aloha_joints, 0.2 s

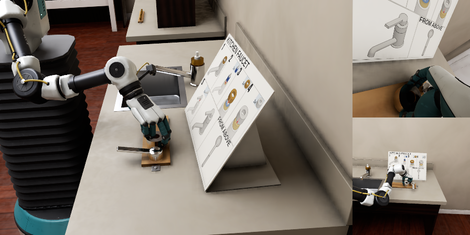R joints 21 44 84 19 -76 42, 495 -581 31, 0 0 -100, 69 -72 0, 49, tips 15 14 124, 24 79 125, 6 78 125, -10 40 64, -21 39 58. Torso joints 336. Base. Camera 525 -1461 608, 3 86 -50, 100 -7 -4
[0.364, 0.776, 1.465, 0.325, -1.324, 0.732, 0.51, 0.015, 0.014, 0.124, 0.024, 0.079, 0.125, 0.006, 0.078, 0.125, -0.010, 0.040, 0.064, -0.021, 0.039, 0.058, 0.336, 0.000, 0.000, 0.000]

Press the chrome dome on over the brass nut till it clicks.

[0.364, 0.778, 1.468, 0.326, -1.326, 0.733, 0.35, 0.019, 0.053, 0.113, 0.022, 0.058, 0.121, 0.006, 0.059, 0.119, -0.010, 0.040, 0.061, -0.020, 0.040, 0.055, 0.336, 0.000, 0.000, 0.000]
